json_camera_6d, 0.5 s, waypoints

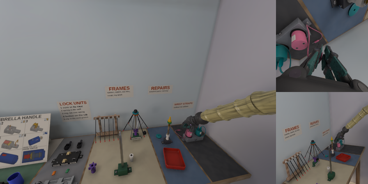R 416 298 858, -12 51 85, -74 -62 27, 10. Base. Camera 707, 0 -94 -33
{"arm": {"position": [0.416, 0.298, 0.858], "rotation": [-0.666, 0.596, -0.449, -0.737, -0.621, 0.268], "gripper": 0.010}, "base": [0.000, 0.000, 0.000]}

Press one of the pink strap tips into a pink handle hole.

{"arm": {"position": [0.439, 0.307, 0.824], "rotation": [-0.130, 0.802, -0.584, -0.974, -0.212, -0.074], "gripper": 0.000}, "base": [0.000, 0.000, 0.000]}
